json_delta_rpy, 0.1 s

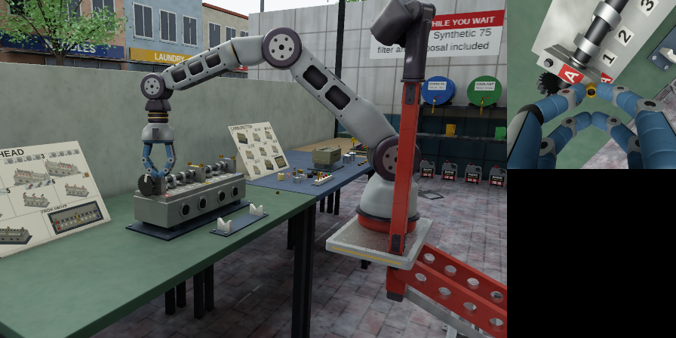R 891 304 198, -4 6 -100, -81 -58 0, 8, tips 18 -12 146, 18 12 147, -18 6 144, -18 -7 144. Base. Camera 56 1088 441, 53 -83 -20, -84 -54 2

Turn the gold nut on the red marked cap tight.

{"arm": {"grip": 0.00}}
